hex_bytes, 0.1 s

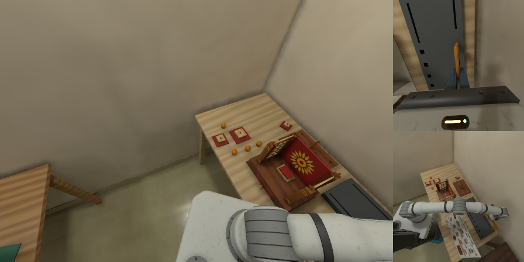R 913 655 -34, 0 100 0, 92 0 40, 5. Base. Camera 819, 0 81 59, 100 0 0

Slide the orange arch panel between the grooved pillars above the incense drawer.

8147F4782800800800FFF800800800
